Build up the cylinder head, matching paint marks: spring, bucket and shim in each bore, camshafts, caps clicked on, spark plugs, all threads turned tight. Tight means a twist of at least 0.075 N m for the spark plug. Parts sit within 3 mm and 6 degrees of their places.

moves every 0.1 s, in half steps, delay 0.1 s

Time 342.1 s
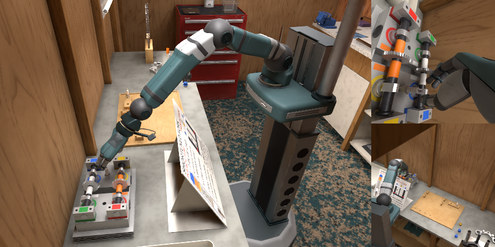C536 R433671429455586522455500411024t515527625i523566626m506567625e528572480

R500498500500500500500
hold
R500502500
R500520500
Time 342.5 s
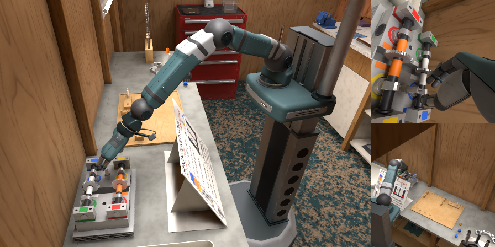C536 R433671429455586522455500411024t515527625i523566626m506567625e528572479

R498540500
R498552500
R500554500
R502550500
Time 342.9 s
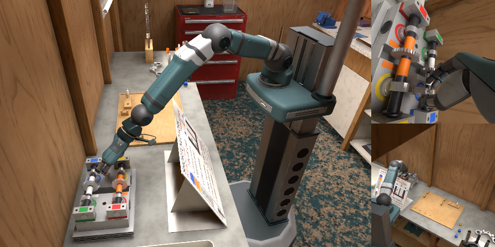C536 R433681429455586523455500411024t515527625i523566626m506567625e526578478

R502544500t500505500i500494500m500495500
R500528500
Rt500505500i500494500m500495500
Rt500501500i500494500m500495500
